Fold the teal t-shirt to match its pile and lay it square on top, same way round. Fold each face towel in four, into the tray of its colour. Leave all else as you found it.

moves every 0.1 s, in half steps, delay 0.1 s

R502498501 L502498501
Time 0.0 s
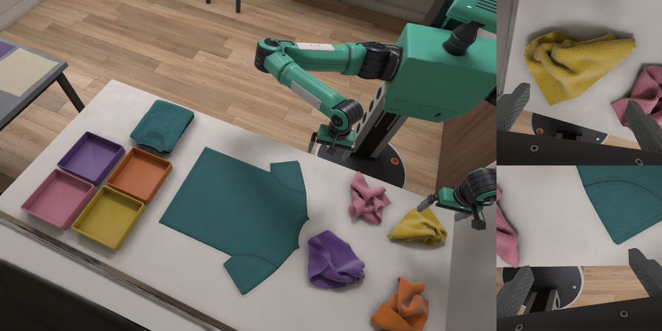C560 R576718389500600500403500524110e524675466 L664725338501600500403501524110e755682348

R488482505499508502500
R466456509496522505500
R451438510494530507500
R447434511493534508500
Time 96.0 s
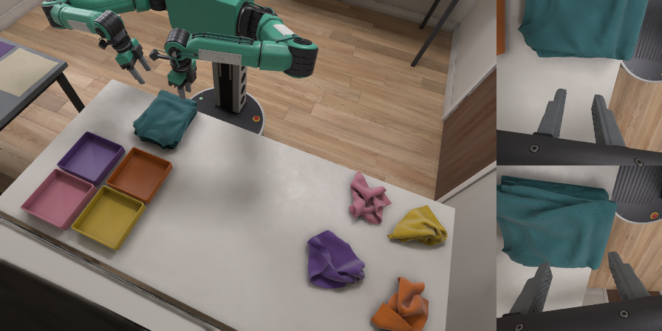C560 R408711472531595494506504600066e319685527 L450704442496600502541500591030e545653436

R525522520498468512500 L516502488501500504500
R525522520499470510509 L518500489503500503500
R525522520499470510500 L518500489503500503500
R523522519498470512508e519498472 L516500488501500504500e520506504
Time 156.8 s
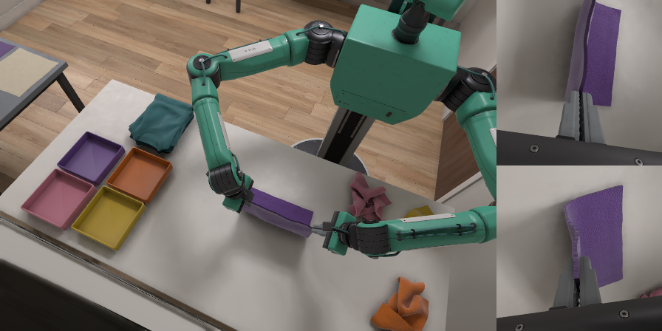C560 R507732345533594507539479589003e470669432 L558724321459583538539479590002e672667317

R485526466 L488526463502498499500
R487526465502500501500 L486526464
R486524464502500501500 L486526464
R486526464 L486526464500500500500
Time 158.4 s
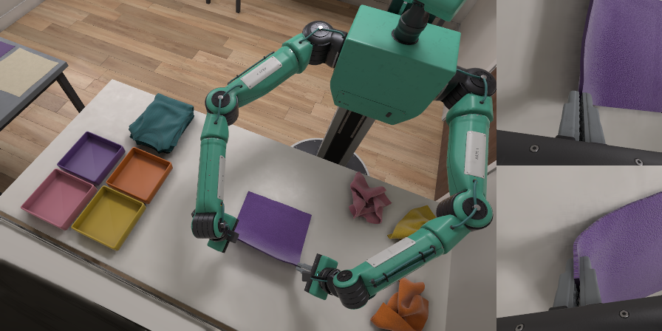C560 R497749323535593511539475589003e485679408 L548741298460582541538475589002e650679323

R500498500
R500498500
hold
hold
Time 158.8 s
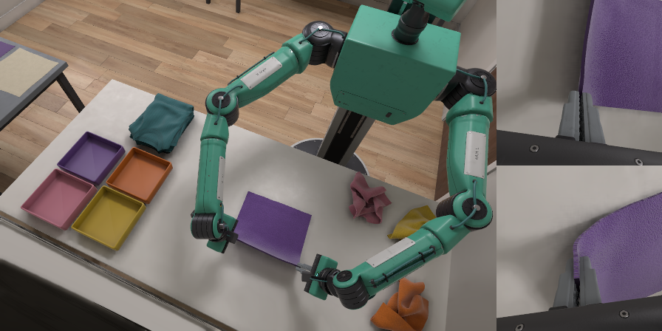C560 R497749322535593512539475589003e485679408 L548741298460582541538475589002e649679323

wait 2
R503488509498500501500 L505488510498500501500
R508480517493500502500 L509478519493500504500
R509474519491500503500 L510474522490500505500
R509474517491500503500 L512476522490500505500
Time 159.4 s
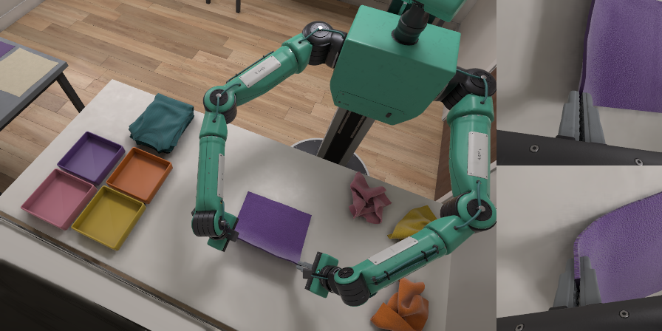C560 R498747324533594508539478589003e481677413 L549739300459583538539479590002e655677321

R508476517491500503500 L510476522491500503500
R508480517490500505500 L510476522491500503500e525478493
R507482519488500505500 L512480524488500505500
R510484522486500506500 L512486529488500507500
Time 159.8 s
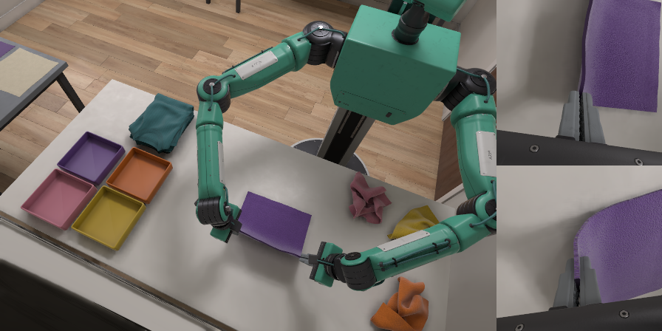C560 R499742328530595501540486591003e476674420 L551734305456584531539486591002e663673319

R510488524486500506500 L514488531488500507500
R510488524486500506500e481488536 L514488529486500506500
R510488524486500506500 L512486529486500506500
R510488524484500506500 L512488531485502508500
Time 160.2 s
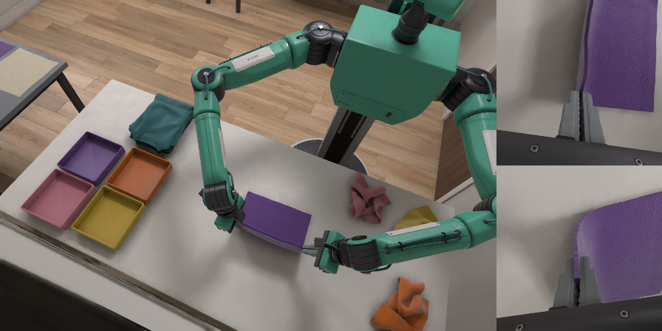C560 R501740332526596491540497592003e472672430 L553732310452585523540498592002e670669318

R512494524486500506500 L514494531485502508500
R511498526486500506500 L514500531486500506500e523480499
R512502524486500506500 L514502531486500506500e517480499
R509504526486500506500 L514502531486500506500
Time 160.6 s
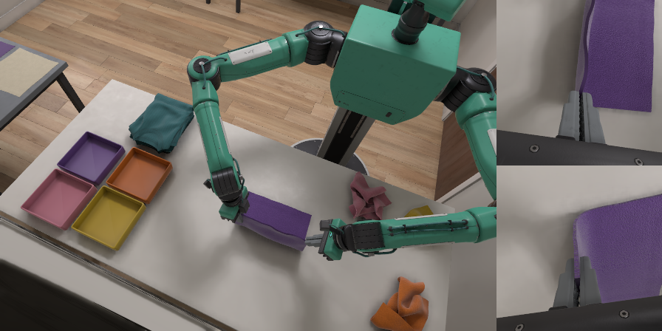C560 R503739337521596481540509591003e468672438 L555732316448584514540509591002e675665317

R510502524486500506500 L514502531486500506500
R512502524484500506500 L514504531486500506500
R511510526483500508500 L513510533484500506500
R509516528483500509500 L515518534480500504500
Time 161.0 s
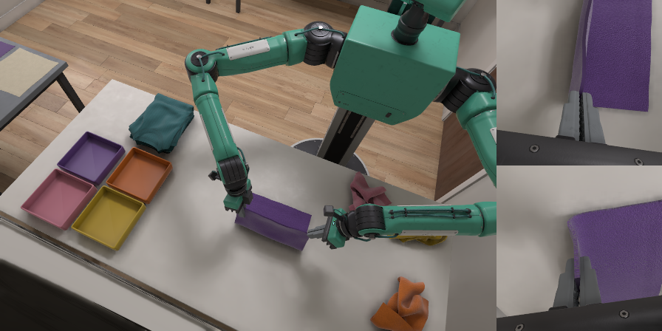C560 R505741342517594470539521590003e466673447 L558733323444583505539521590002e678663317

R509518526481500509500 L514520536479498506500
R511520526481500509500 L514522536479498506500
R511520526481500509500 L516522536480500504500
R511518526481500509500 L517520534480500504500
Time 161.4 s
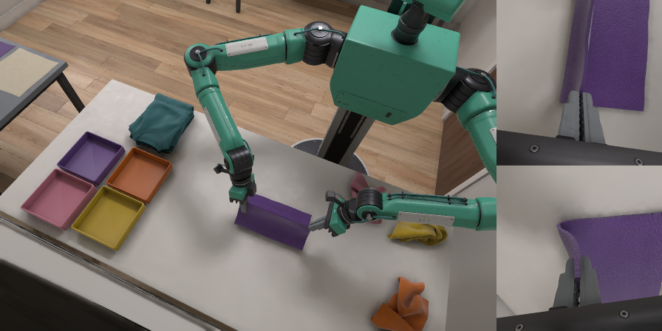C560 R506745348510589456537537585003e465675456 L561738331441580491537537585002e680665317

R510518524483500508500 L514520531482498505500
R510518522486500506500 L511520526484498504500
R509518519488500505500 L510520524487498502500
R509518519488500505500e502508515 L510518522487496502500
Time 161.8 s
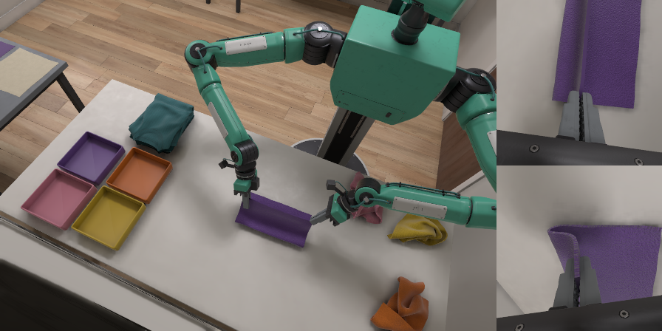C560 R508750353506585447535548581003e465677462 L563742337439577481535548581002e680672318

R507516519488500505500 L512518522485496502500
R509516519488500507500 L512520524485498502500
R509518519488500507500 L512522524485498500500
R508516517488500505500 L510518522487498500500e488528505
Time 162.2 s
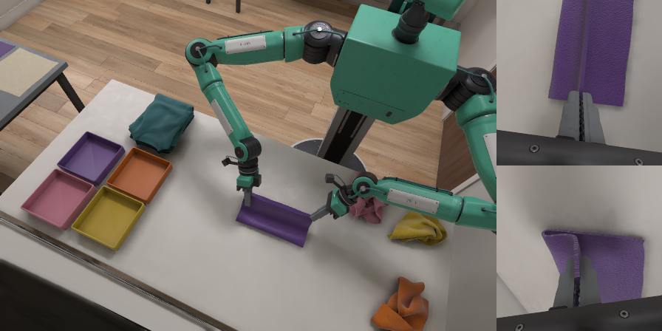C560 R510754357503580440533556576003e465679466 L565747341439574472533556576002e679679319

R506512514491500503500 L509514517489498503500e491520503
R505510510491500503500 L508512515491498502500e493516502
R504508507493500504500 L507510512493498502500
R505508506495500503500 L507508511493498502500
